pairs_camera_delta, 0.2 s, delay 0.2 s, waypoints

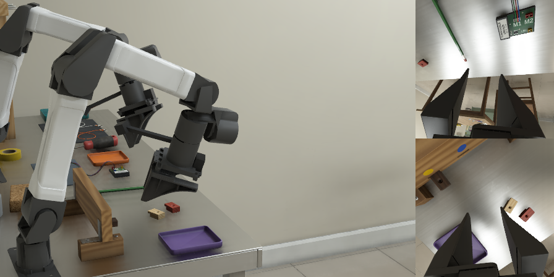R -128 107 1445, -32 85 43, 2 -45 90, 50. L -190 7 1757, 32 94 11, 15 -16 97, 50. Camera 593, 0 -96 -28

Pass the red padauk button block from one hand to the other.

R: position x=+69 y=-30 z=+29 rotation rx=+10.1 ry=+20.1 rz=+15.4 | L: position x=+42 y=+38 z=-83 rotation rx=-1.9 ry=+19.1 rz=-4.2 grip=-3
